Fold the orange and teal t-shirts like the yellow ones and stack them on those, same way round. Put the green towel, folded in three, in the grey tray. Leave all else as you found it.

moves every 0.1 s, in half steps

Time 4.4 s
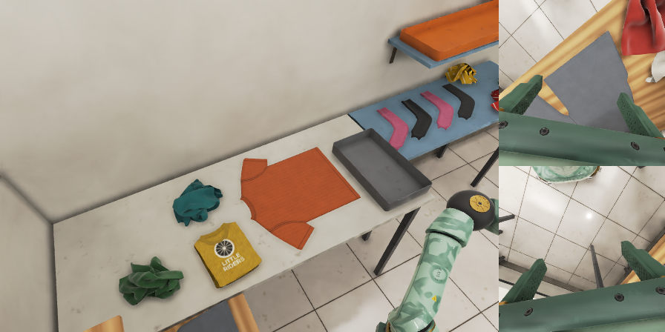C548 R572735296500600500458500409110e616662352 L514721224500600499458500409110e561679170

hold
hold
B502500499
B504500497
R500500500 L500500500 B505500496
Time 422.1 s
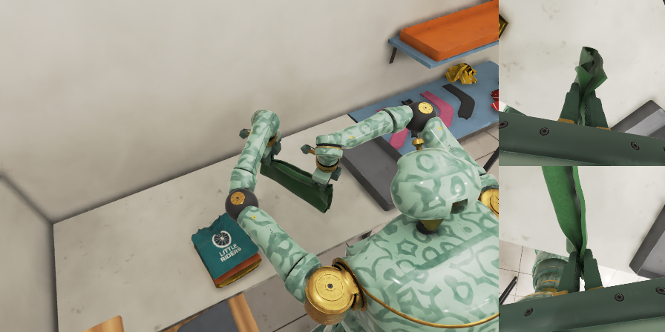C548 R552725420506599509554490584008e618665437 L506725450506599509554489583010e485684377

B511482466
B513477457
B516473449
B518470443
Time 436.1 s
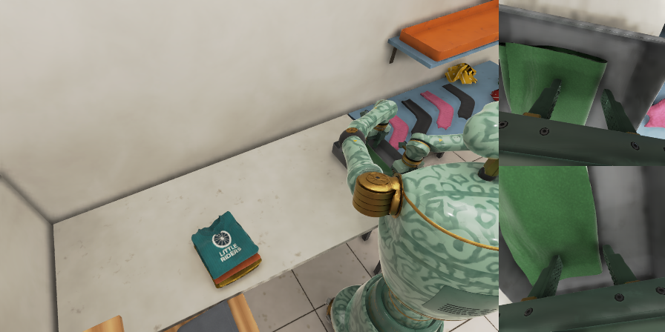C548 R636774456489599495594512532060e711703440 L619774508489599495592512538059e579708456

hold
hold
R499500498 L499500498
R499508498 L499508498
R499516498 L500516500
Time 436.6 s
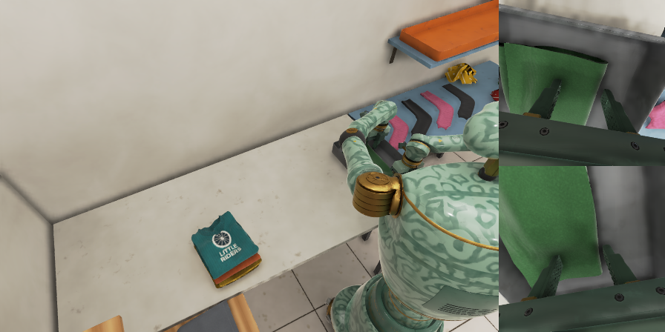C548 R636775456489599495594512532060e711703440 L619775508489599495592513538059e580708456

R500514500 L502514499
R500508500 L502508499
R500506500 L498506499
L498508499
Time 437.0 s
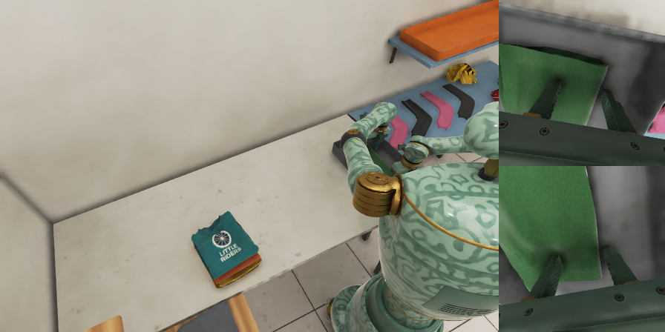C548 R636777456489599495594512532060e711705440 L619777508489599495592513538059e581709456

L500508500
R499504498 L500508500
R499506498499500498500
hold
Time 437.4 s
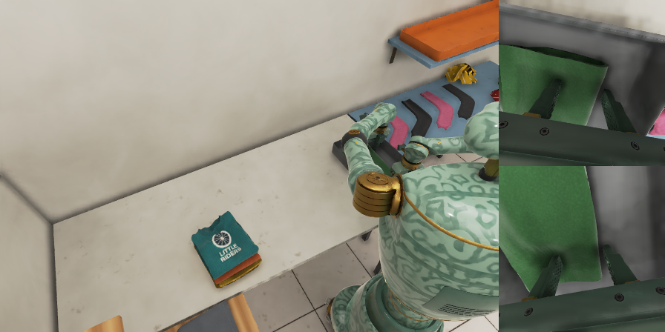C548 R636777456489599495594512532060e710705439 L619778508488599495592513538059e581709456

L500506500
R500504500500500500495 L499506498502500499496
R499506498 L498508499500500500500
R498506499498500501493 L495506497498500501492
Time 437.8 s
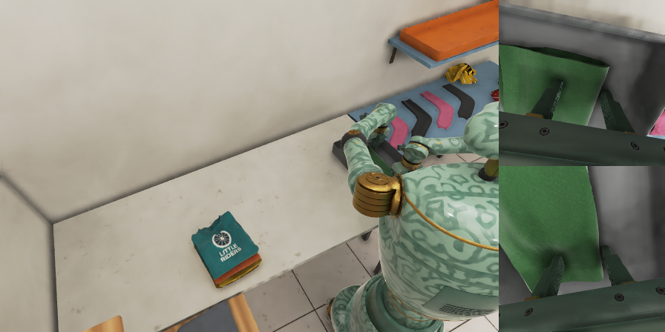C548 R636777456488599495594513532051e711705439 L619778508488599495592513538050e581710456

R498506499 L495506497499500502500
R498506499498500501494 L495508497499500502494
R495506497499500502500 L495506497
R495506497499500502494 L495506497499500502495
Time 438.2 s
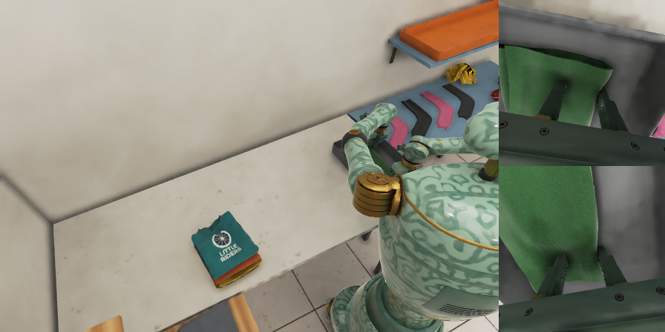C548 R635777456486599493594516531039e711706439 L618778508486599494591515538040e582709456

R495506497499498502500 L493508498499500502500
R497506497499500502495 L495508497499500502494
R495506497499500502500 L493506496497500505500
R495506497497500503495 L495508497497500505495
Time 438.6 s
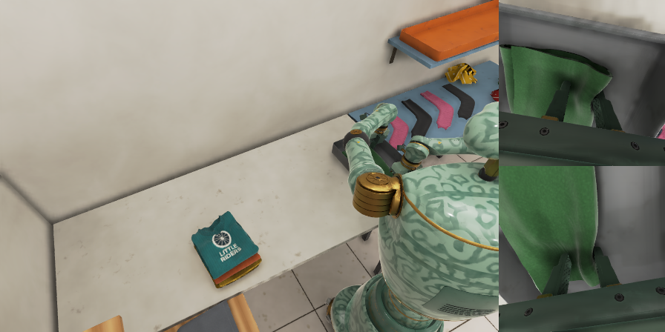C548 R634777455483598492593519532030e711707439 L617778507482598492591519537029e583709456

R495506497497500503500 L493508498497500505500
R497506497497500505494 L495506497497500505494
R495506497495500506500 L493506496497500505500
R495506497495500506493 L495508497496500507494
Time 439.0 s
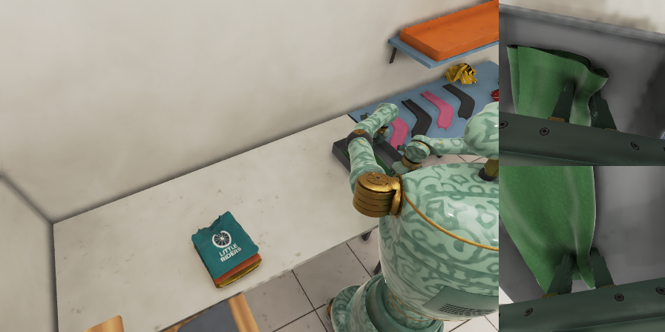C548 R633777455479597490592523531021e712708438 L616778507478597491590524537020e586709455

R495506497496500507500 L493506498496500507500
R495506497498500507490 L495506497497500505490
R494506495499500502490 L493506496499500502490
R494506495498498501493 L491508497498500501493
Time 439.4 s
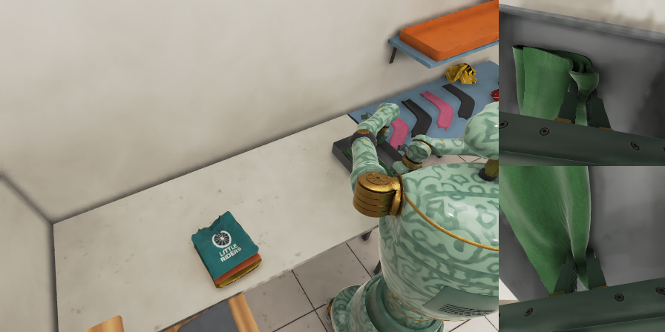C548 R632777455475596489591527531012e714709437 L616778506475596489589527536013e589709455

R494506495498498499493 L493508498498500501493
R497508497499500498494 L496506499500500500494
R498506499500500500494 L496506499500500500494
R499506498500500500495 L496508499500500500494
